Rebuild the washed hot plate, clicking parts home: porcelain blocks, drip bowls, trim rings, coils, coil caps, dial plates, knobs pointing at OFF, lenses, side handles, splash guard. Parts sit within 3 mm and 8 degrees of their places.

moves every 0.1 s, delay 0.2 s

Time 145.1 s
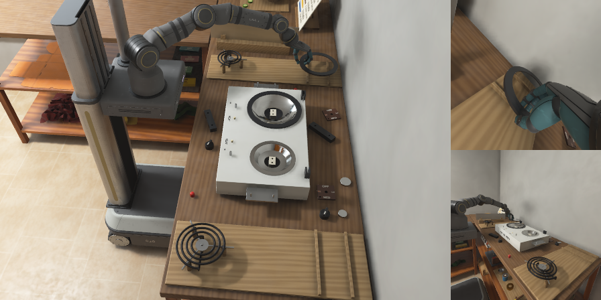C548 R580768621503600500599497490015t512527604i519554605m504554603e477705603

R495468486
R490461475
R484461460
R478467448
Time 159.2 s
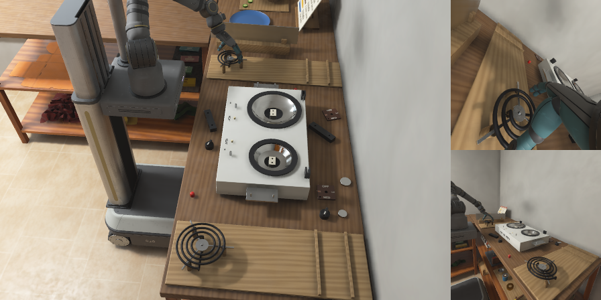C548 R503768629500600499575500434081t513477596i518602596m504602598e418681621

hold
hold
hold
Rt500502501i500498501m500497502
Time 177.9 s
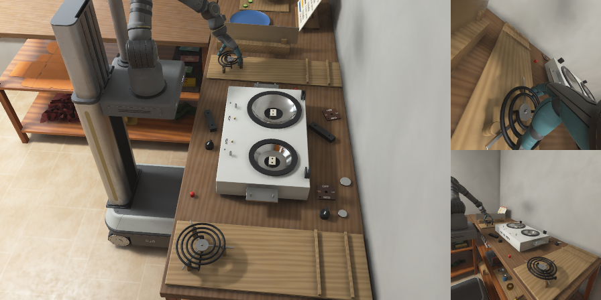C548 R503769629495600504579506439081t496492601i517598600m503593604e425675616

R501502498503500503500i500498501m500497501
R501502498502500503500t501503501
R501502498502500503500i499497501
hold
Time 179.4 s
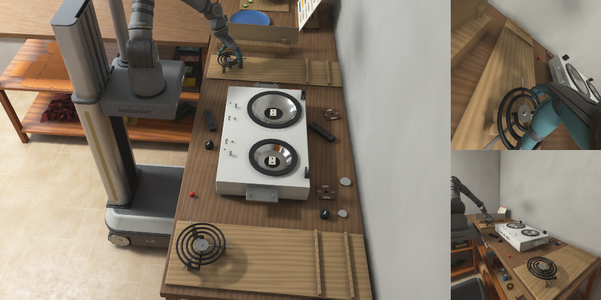C548 R503769629489599508578513439081t496489600i517598599m503593603e428673614

Rt510482490i501509492m500514490
Rt512487492
Rt512493495m500506495
Rt507497498
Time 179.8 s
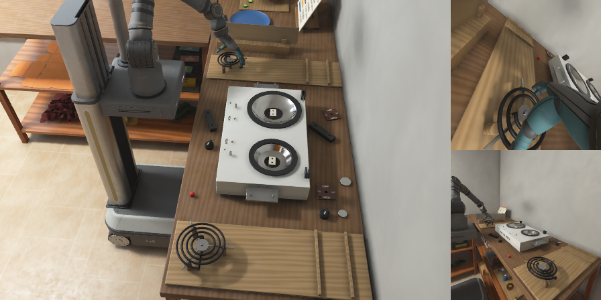C548 R503769629490599508578513439081t507471591i518609590m503608593e428673614

Rt506499499
R500500499500499500500t499503502i500497503m500496503
R500501498499497497500t498503501i500499501m500499500
R499502497498494493500t498507504i500495503m500497501
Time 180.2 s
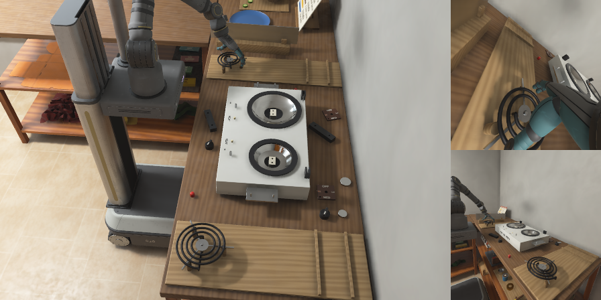C548 R503769629490599508578513439081t515469590i518610590m503610591e428673614

R498502496497492490500t499503503i500497503m500497503
R497503496497491489500t500503503i500496503m500498502
R498504496498493491500t500498500i500500501
R499506497t500501500i500498501m500499500
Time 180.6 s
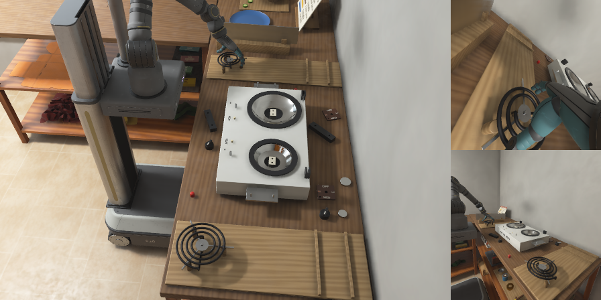C548 R503770629498600504583504445081t513474594i518606593m503606594e423674615

Rt500508505i500493504m500496502
Rt500501500i500498501m500500501
Rt500506503i500495502m500497501
Rt500496498i500504498m500501500
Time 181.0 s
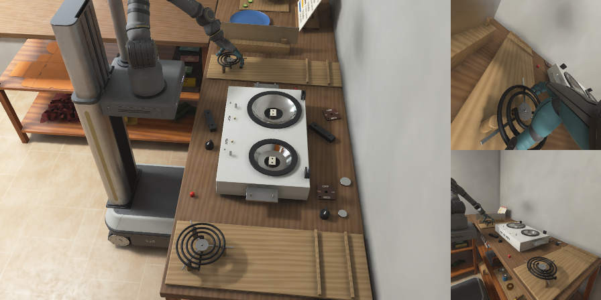C548 R503772628502600503585500448081t513477596i518601596m503604595e420676617

Rt500496498
Rt500495497
Rt500501500i500498502m500498502
Rt500507505i500491506m500492506
Rt500511507i500488508m500488508
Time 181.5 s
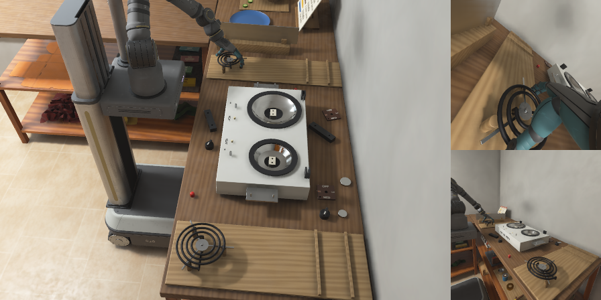C548 R503772628502600503585500448081t513473594i518604594m503605595e420676617

Ri500494504
Rt500499500
Rt500499499i500494503m500500499
Rt500500499i500492503m500501499
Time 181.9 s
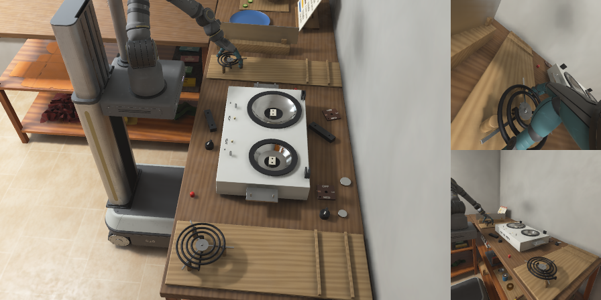C548 R503772628502600503585500448081t513479598i518598600m503594603e420676617

Rt500505501i500490504m500498500
Rt500506502i500492503
Rt500506503
Rt500505502i499492503m500498501
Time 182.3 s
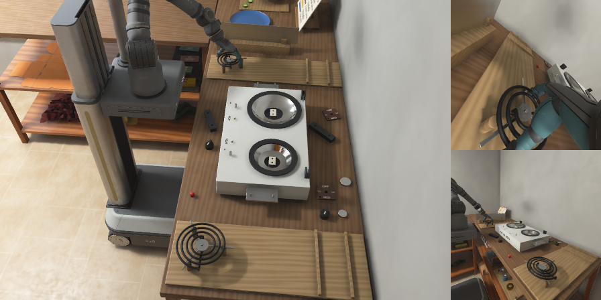C548 R503772628502600503585500448081t513480597i518594601m503593603e420676617

Rt500505502i499491504m500498501
Rt500506502i499490504
Rm500492502
Ri500488504
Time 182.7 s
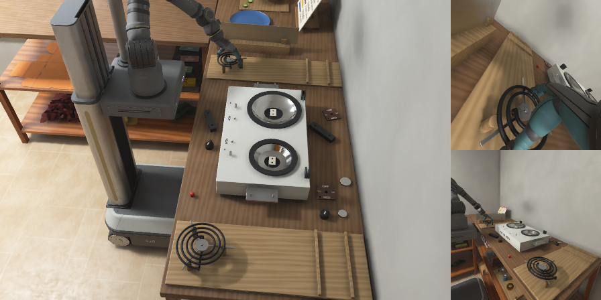C548 R503772628503600503585500448081t513482599i518596601m503590604e420676617

hold
Ri500491503m500495500
Ri499492503m500493500
Rm500491500
Rm501491501
hold
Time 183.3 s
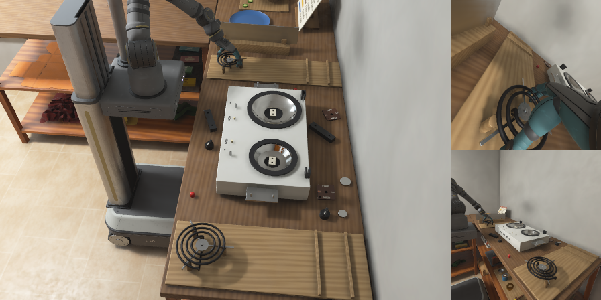C548 R503772628502600503586500448081t513482599i518595601m503585605e420676617

Rm500500501
hold
Rm500500501
Rm501498501
Rm502495501
Rm502493500
Rm501491500
hold
R501500499m499499500
R501498499
R501497499m499499501
R501495499m500497501
R501494499m501495501
R501493499m502493501
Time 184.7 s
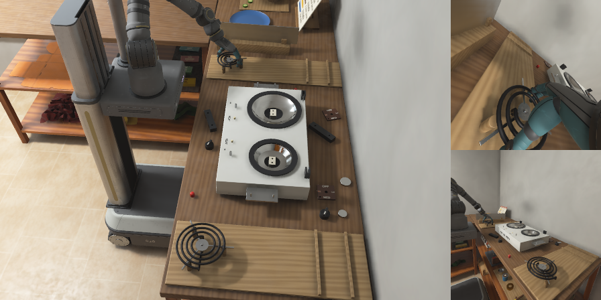C548 R503771628502600503585500448081t513482599i518595601m502585605e420675617

R500494499
hold
R500497499m500499500
Rm500499499
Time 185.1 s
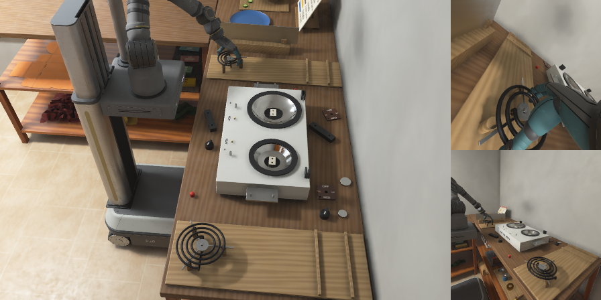C548 R503770628502600503585500448081t514482599i518594601m504584606e420675616

Rm500498499
Rm500496499
R501497499m501495500
R500491499
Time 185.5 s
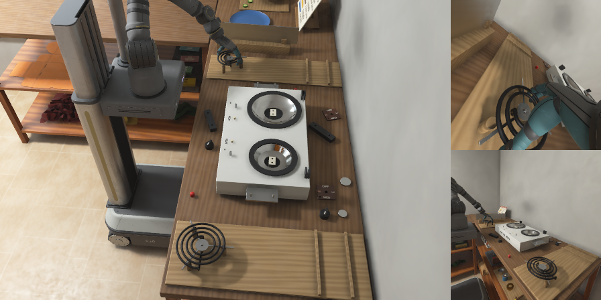C548 R503769628502600503585500448081t514482599i518595601m503584605e420674616

R500484499e500490490
R500478499e501486485
R501475500e501485483
R503474501
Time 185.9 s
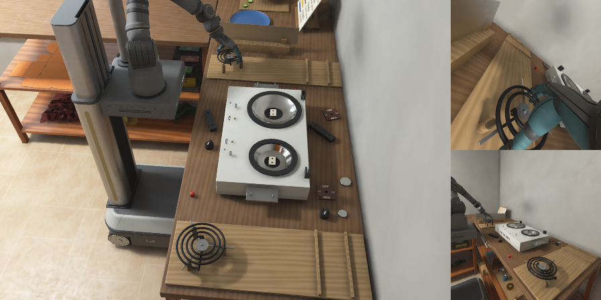C548 R503767628502600503585500448081t514482599i518595601m503583604e420673614

R505474502
R512472502
R520471498
R533473487500501501500
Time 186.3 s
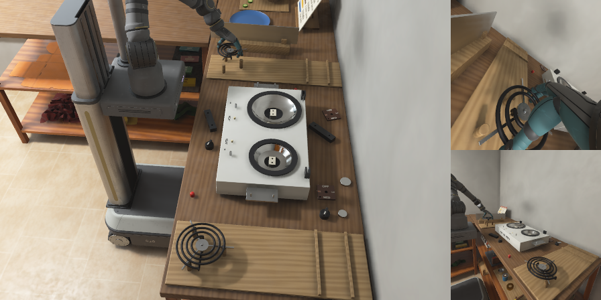C548 R504758629502600503585500448081t514482599i518595601m503583604e420668609

R542477475500503501500
R549480464500504502500
R551482459500504502500
R549484461500503501500
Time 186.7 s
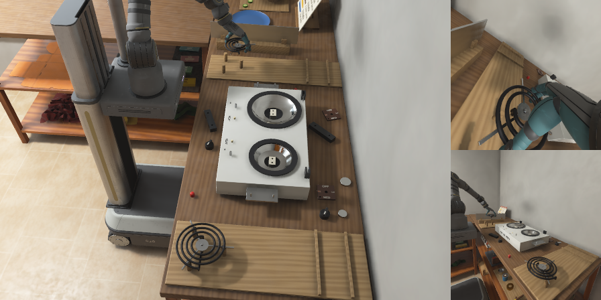C548 R515750623501600503584501446081t514482599i518595601m503583604e427667606

R545487467500503501500
R536490475
R527492482
R516495488500501500500
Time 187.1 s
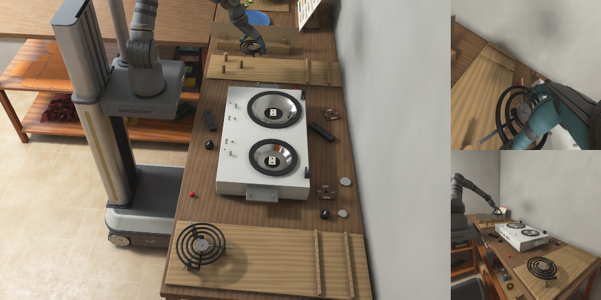C548 R528747614500600503583502444081t514482599i518595601m503583604e435667605

hold
hold
hold
R501499499
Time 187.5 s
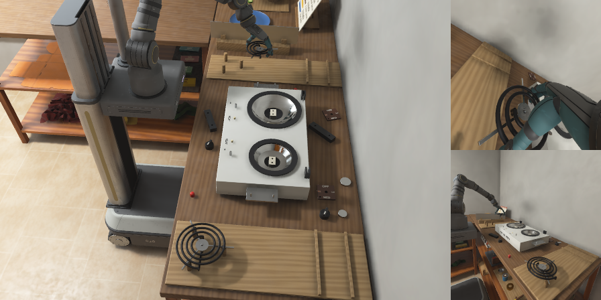C548 R533745610499600503582502443081t514482599i518595601m503583604e440668605

hold
B500499500
B500494500
B500485500
R500498497 B500475500
B500465500
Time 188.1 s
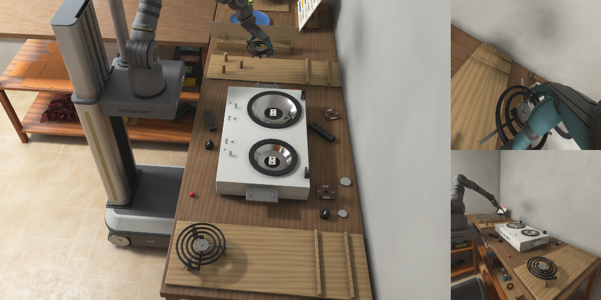C548 R533745609499600503582502443081t514482599i518595601m503583604e439668602

B500456500
B500449500
B500442500
B500437500
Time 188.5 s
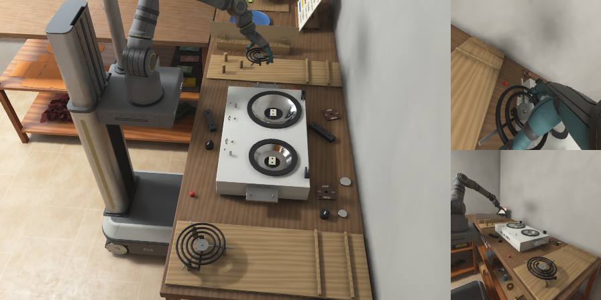C548 R532745593499600503582502443081t514482599i518595601m503583604e438668584

B500433500
B500431500
B500430500
B500431500
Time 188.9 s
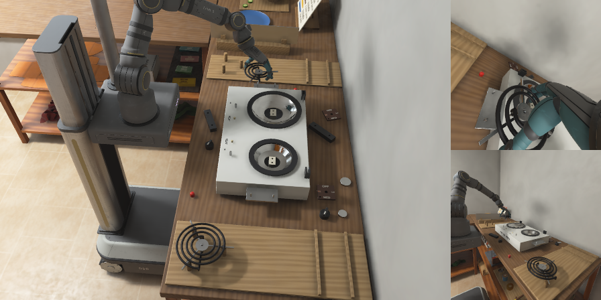C548 R530745565499600503582502443081t514482599i518595601m503583604e436668556

B500433500
B500437500
B500443500
B500449500
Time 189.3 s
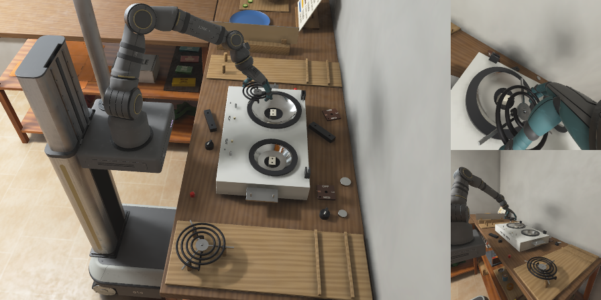C548 R528745540499600503582502443081t514482599i518595601m503583604e434668535

B500457500
B500466500
B500475500
B500485500
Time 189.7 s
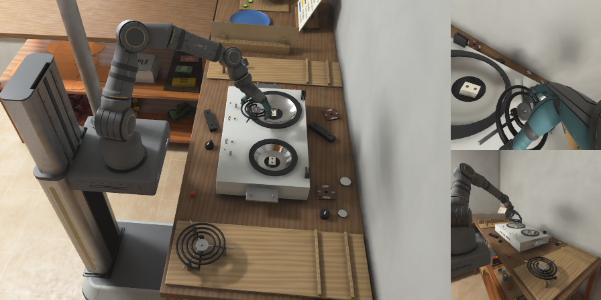C548 R526745517499600503582502443081t514482599i518595601m503583604e432668512

hold
hold
R504502493 B500500500
R508504483500501501500
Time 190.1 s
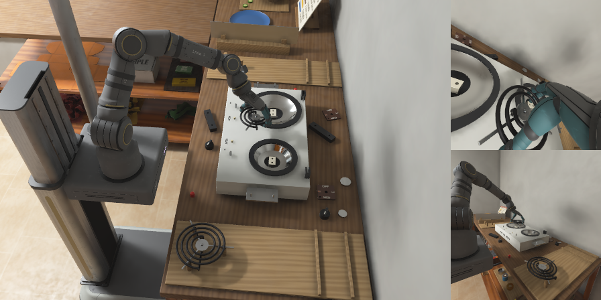C548 R526745510499600503582502443081t514482599i518595601m503583604e432668505

R514507470500502501500
R518510462500503501500
R522513454500504502500
R524514448500504502500
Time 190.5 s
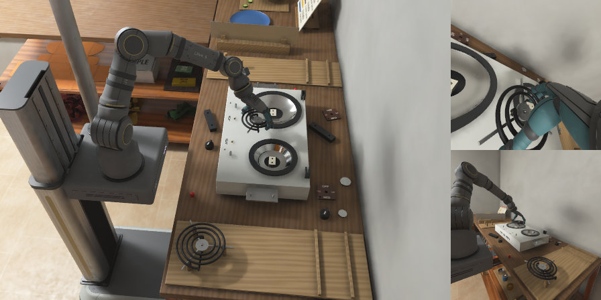C548 R528747505499600503581503442081t514482599i518595601m503583604e435669504

R524514449500504502500
R522513453500504501500
R517511463
R512510473500502501500
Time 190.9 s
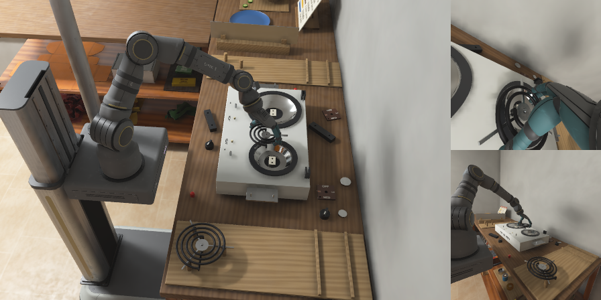C548 R535751490497600503579505438081t514482599i518595601m503583604e444671501

R507507484
hold
hold
hold
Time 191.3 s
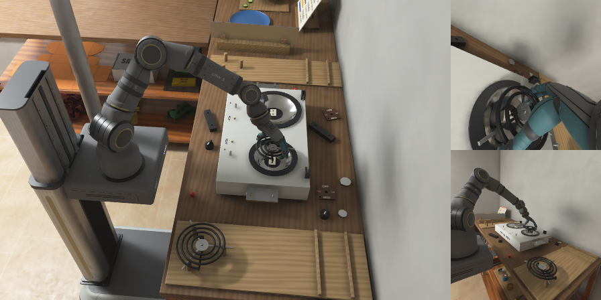C548 R539754482496600503577505437081t514482599i518595601m503583604e448673500

hold
R500500499501500499500
R500502498502501499500
R500504498503501498500
R501505497503501498500
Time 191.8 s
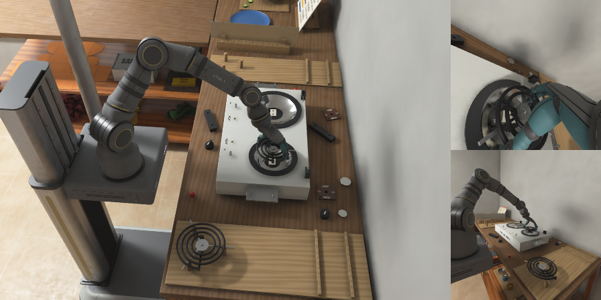C548 R539755482496600504577505436081t514482599i518595601m503583604e448673500

R501506498
R501506498
R500506499501500500500
R500506499
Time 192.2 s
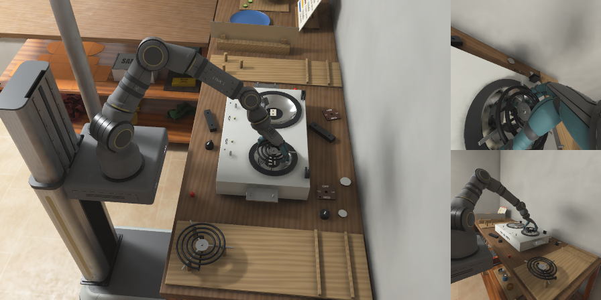C548 R540757481498600506577506436081t514482599i518595601m503583604e449673499

R499506499
R500506499
R500506499
R500506499
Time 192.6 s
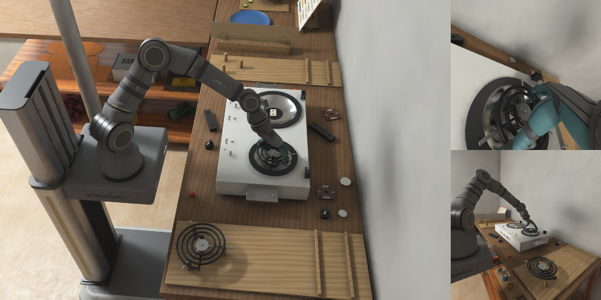C548 R539759481498600507577506436081t514482599i518595601m503583604e450674499

hold
hold
hold
hold
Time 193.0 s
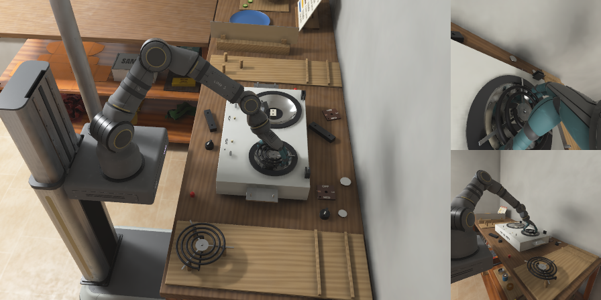C548 R539761481498600507577506436081t514482599i518595601m503583604e451674500

R500500499t499504501i499494502m500500501
Rt500501501i500498501
Rt500499500i500501500m500500499
R500499499t500498499i500501499m500500499
Rt499499499i500501499m500501500
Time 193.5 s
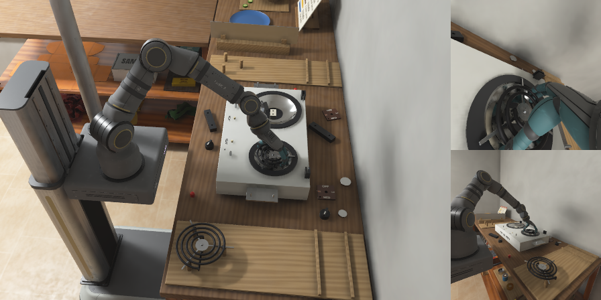C548 R539762481498600507577506436081t514481599i518596601m503585605e451675500

Rt498498498i500502498m500503500
Rt499495496i500505496m500507500
Rt500494496i500504497m501515495
Rt501498498m500514494
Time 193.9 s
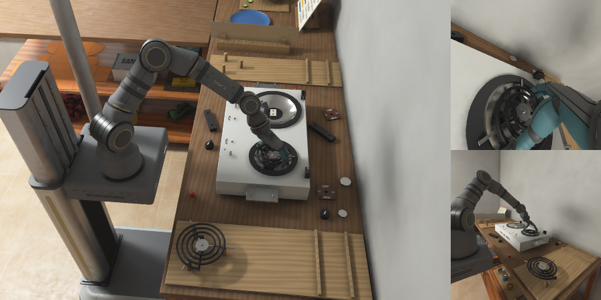C548 R539761481498600507577506436081t512478597i518598599m503587604e451674500

Rt500502501i499500500m500509495
Rt500504503m500503498
hold
hold
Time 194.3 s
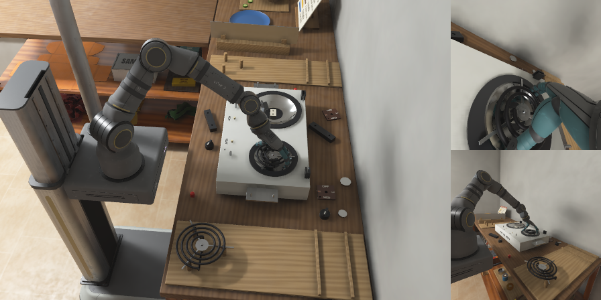C548 R539761481498600507577506436081t513477596i518600597m503600599e451674500

Rt500501501
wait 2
R500489499
R500478499m500501500
R500471499
R500471499
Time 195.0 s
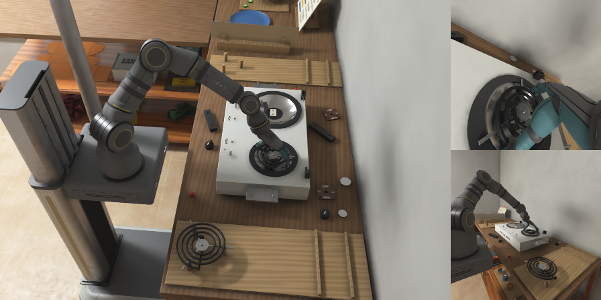C548 R539761481498600507577506436081t513479598i517600598m503600599e450674500

R500479499
Rm500499500
hold
hold
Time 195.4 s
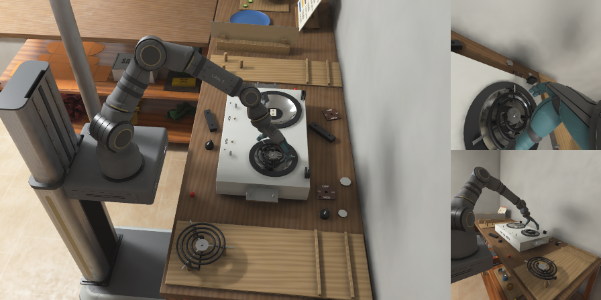C548 R539753481498600507577506436081t513479598i517600598m503601599e448671498

hold
hold
Rt504502501i501501500m500501500
Rt527519504i502507496m500504499
Rt549546497i503511493m500513497
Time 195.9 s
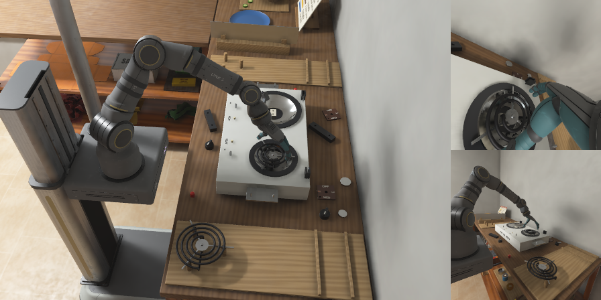C548 R539751481498600507577506436081t513479598i517600598m503600599e447671497

Rt550571482i504515489m500521493
Rt524582466m500524488
Rt494570463i502507494
Rt479544477i501505495
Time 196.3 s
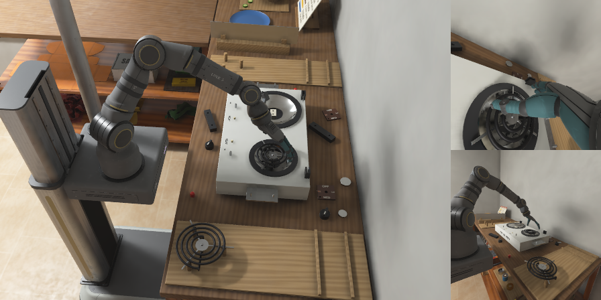C548 R539751481498600507577506436064t571542585i521615588m503621592e447671497

Rt487517491i499500500m500500499
Rt490500504i495482514m500481514
Rt491485510i491454524m500442517
Rt483472511i494433519m501416491
